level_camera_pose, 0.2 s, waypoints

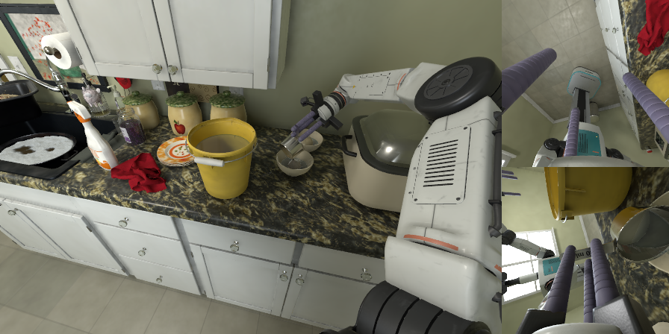R 150 361 608, -77 44 -47, -17 56 81, 29. L -548 205 319, 0 100 0, 39 0 92, 116. Camera 571, 0 64 77, 100 0 0
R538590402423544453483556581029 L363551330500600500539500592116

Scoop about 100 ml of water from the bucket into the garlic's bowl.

R538590402423544453483556581000
